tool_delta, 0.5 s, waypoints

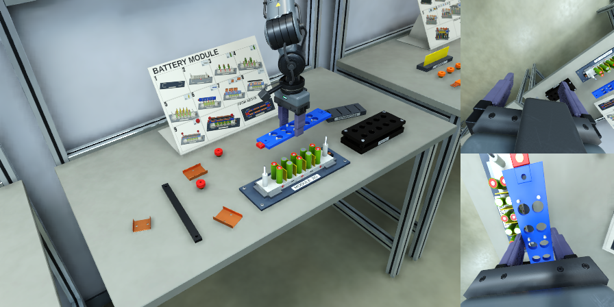R 133 615 949, 1 100 0, -59 0 80, 53. L 544 398 764, 0 100 0, -95 0 31, 94. Base. Camera 747, -5 59 80, 100 8 0

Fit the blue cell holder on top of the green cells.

R550442486500500506490 L500500500 B500500500
